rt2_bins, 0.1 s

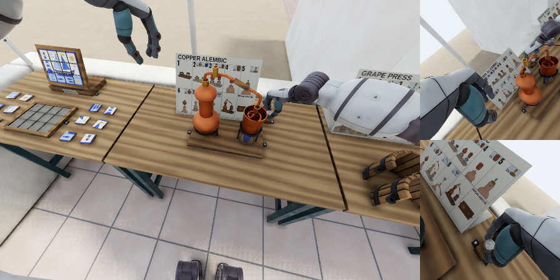R 793 -251 71, 0 0 -100, 94 35 0, 25, tips 22 33 153, 34 78 155, 9 79 155. L 649 239 404, -1 1 -100, -90 43 1, 29, tips 21 -33 153, 34 -83 155, 9 -83 155. Base. Head 5 55. Camera 201 6 622, 58 5 -82, 9 -100 0

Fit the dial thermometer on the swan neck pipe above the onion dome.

0 126 133 144 128 128 128 233 128 128 128 128 128 128 128 126 128 128 128 128 128 128 128 192 128 128 128 128 128 128 128 128 128 128 128 128 128 128
